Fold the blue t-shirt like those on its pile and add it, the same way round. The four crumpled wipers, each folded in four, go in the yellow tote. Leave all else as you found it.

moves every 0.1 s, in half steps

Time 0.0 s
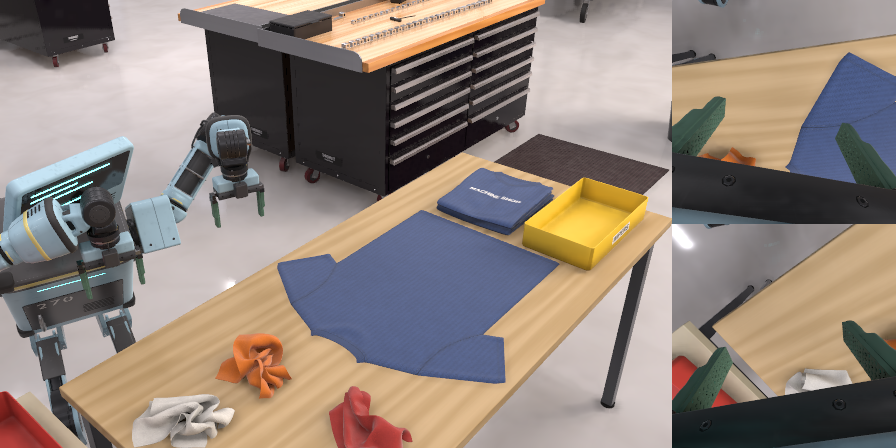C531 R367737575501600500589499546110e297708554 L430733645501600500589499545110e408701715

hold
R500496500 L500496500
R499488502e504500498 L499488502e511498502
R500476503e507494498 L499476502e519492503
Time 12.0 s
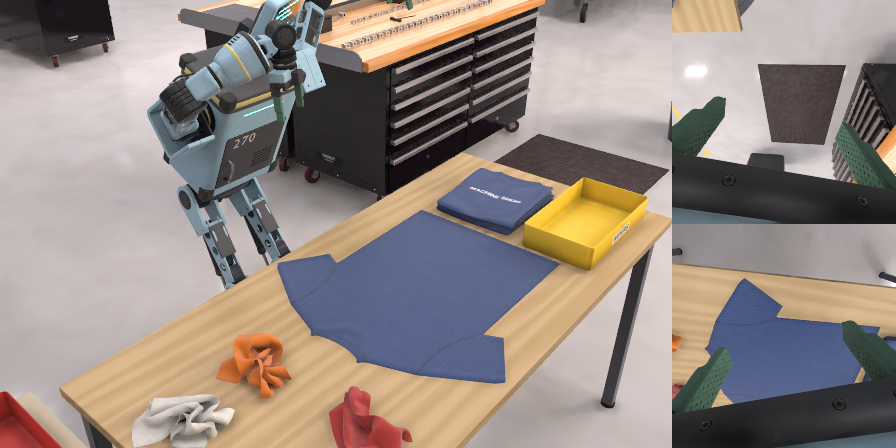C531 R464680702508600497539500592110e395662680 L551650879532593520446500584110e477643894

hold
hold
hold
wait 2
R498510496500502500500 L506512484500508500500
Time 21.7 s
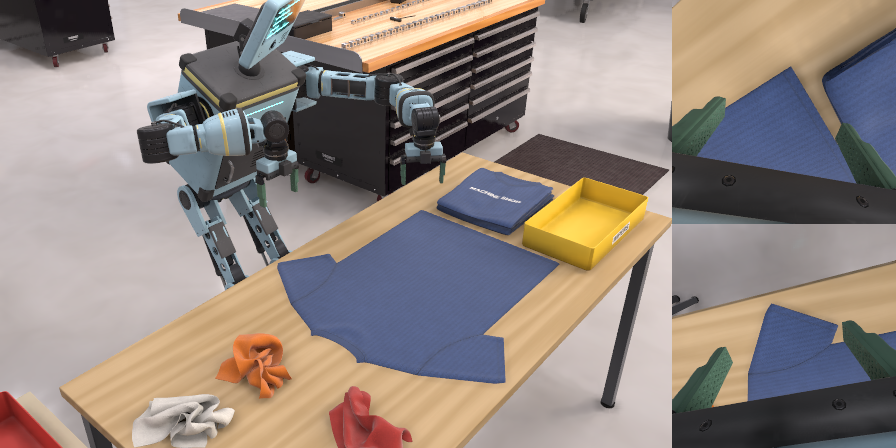C531 R454736680501600500568500574110e378686667 L563758744500600500600500505110e539706816

R502538489500500500460 L501514496500500500460
R503562481502500501460 L502524494501500498460
R506576476500500500460 L501530493501500498460
R506584476500500500462 L501534493500500500460
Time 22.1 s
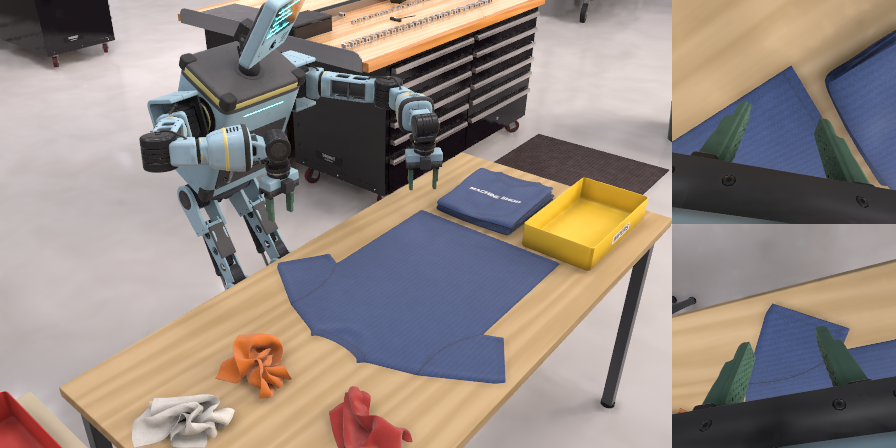C531 R455750676500600500568500574054e378692666 L563764742500600500600500505057e538708815

R506584476e508530497 L502534494500500500474
R506584476 L502534494
R507584477 L500538494500502500500
R505586483 L500546494
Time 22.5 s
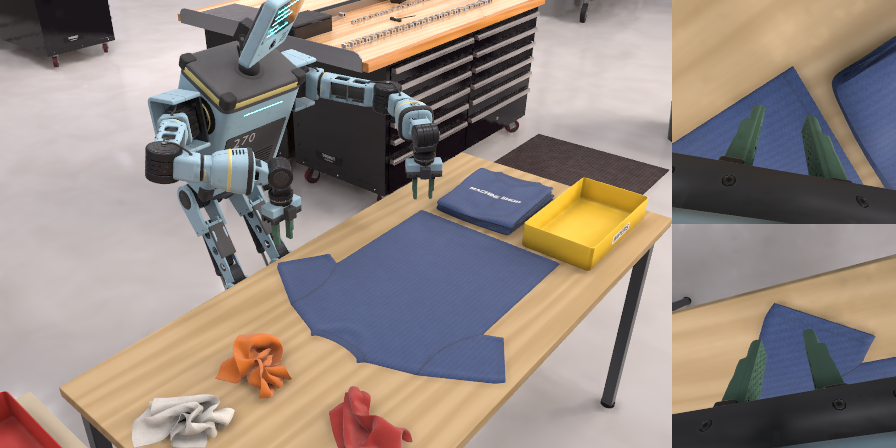C531 R456768671500600500568500574038e380699665 L563772741500600500600500504038e537712813

R503580487 L501546496
R501570493 L501548498
R500560497 L500548500
R500542500 L499542502
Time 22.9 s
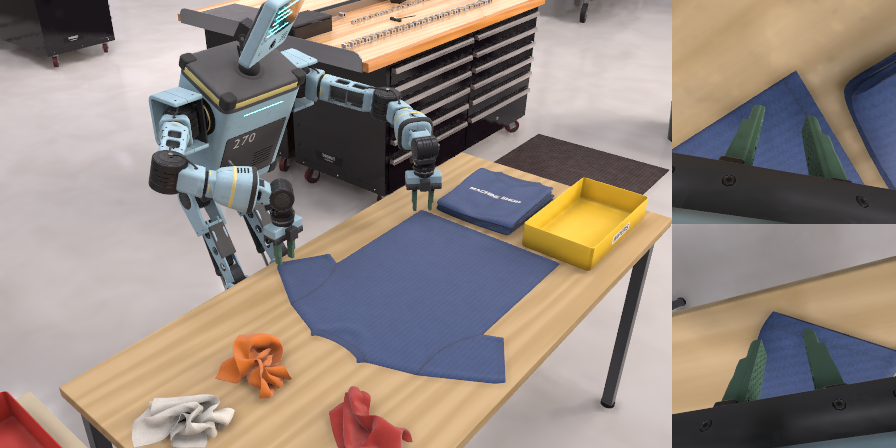C531 R456783669500600500568500574038e382707665 L563782741500600500600500504038e536717811

R500526500 L500532500
L500516500
hold
L500500500
R500500500
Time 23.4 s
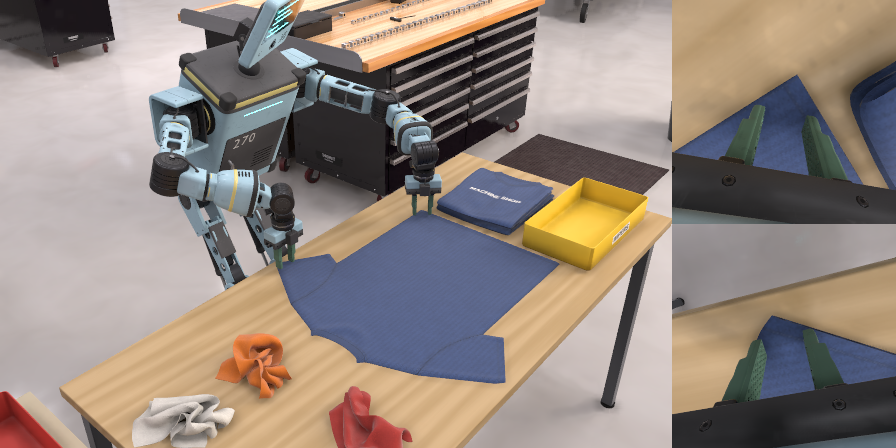C531 R456785669500600500568500574038e382708665 L564785741500600500600500504038e536719811

R500502500 L500502500
R501508496 L500508506
R504512493 L501514511e504500514
R504510495499498502500e508498499 L502510510499498502500e505498510
